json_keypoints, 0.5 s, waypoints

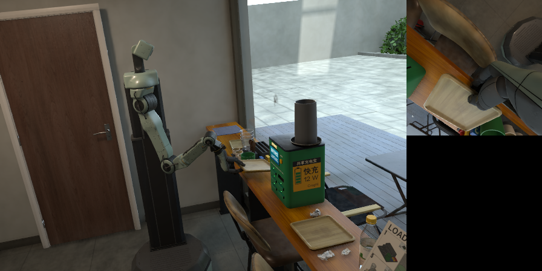R 344 498 82, -3 93 -37, 7 -37 -93, 2, tips 20 45 148, 30 66 150, 8 66 149, -14 51 68. Base. Camera 2092 13 881, -94 15 -31, 19 98 -11
{"arm": {"points": [347.2, 386.6, 126.6, 342.8, 502.2, 92.6, 344.3, 494.2, 72.3], "thumb": [19.9, 45.0, 148.2], "index": [30.1, 65.9, 150.3], "middle": [8.3, 66.2, 149.1], "ring": [-13.5, 51.3, 67.8]}, "base": [0.0, 0.0, 0.000]}

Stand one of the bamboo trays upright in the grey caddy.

{"arm": {"points": [348.9, 455.3, 256.0, 311.5, 565.0, 223.2, 320.1, 560.9, 205.7], "thumb": [22.8, 68.0, 139.2], "index": [27.7, 52.7, 145.2], "middle": [7.2, 55.1, 143.7], "ring": [-13.5, 50.6, 68.2]}}
